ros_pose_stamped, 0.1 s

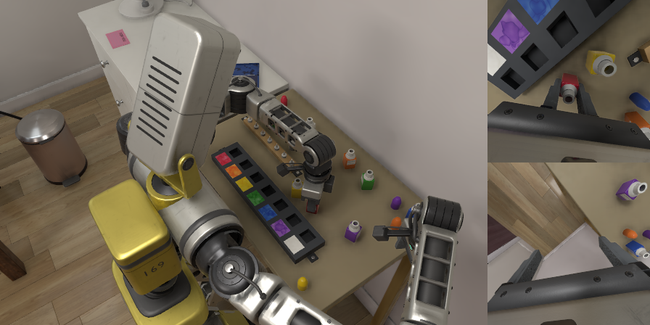R 380 -359 132, 0 0 -100, 51 86 0, 110. L 377 -59 35, 0 0 -100, 80 60 0, 28. Base. Camera -85 -517 962, 32 56 -76, 83 -55 -6
right_pose: {position: {x: 0.3802, y: -0.3590, z: 0.1319}, orientation: {x: -0.262, y: -0.965, z: -0.002, w: 0.000}}
right_gripper: {position: 0.1100}
left_pose: {position: {x: 0.3766, y: -0.0587, z: 0.0348}, orientation: {x: 0.448, y: 0.894, z: 0.000, w: 0.000}}
left_gripper: {position: 0.0285}
base: {forward: 0.0000, left: 0.0000, turn_left: 0.000}

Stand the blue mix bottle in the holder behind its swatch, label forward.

right_pose: {position: {x: 0.3834, y: -0.3564, z: 0.1339}, orientation: {x: -0.258, y: -0.966, z: -0.002, w: 0.000}}
left_pose: {position: {x: 0.3766, y: -0.0587, z: 0.0388}, orientation: {x: 0.448, y: 0.894, z: -0.001, w: 0.000}}
left_gripper: {position: 0.0228}
